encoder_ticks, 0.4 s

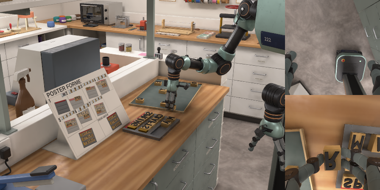R joints 7 21 100 20 -105 -34, 456 -353 68, 2 -3 -100, 80 60 0, 25, tips 0 -22 146, 12 21 146, -12 21 147. L joints 18 8 96 8 -114 91, 498 281 107, 0 0 -100, 0 -100 0, 126, tips 0 75 145, 12 -74 147, -12 -74 147. Torso joints 846. Base. Camera 1453 972 760, -49 -79 -36, -85 53 0
2130,2287,3181,2271,855,1659,25,0,-22,146,12,21,146,-12,21,147,2249,2139,3142,2142,753,3082,126,0,75,145,12,-74,147,-12,-74,147,846,0,0,2048

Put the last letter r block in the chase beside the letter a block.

2299,2097,2991,2039,887,1666,10,0,-11,142,12,13,144,-12,12,144,2248,2139,3144,2143,753,3083,126,0,75,145,12,-74,147,-12,-74,147,846,0,0,2048
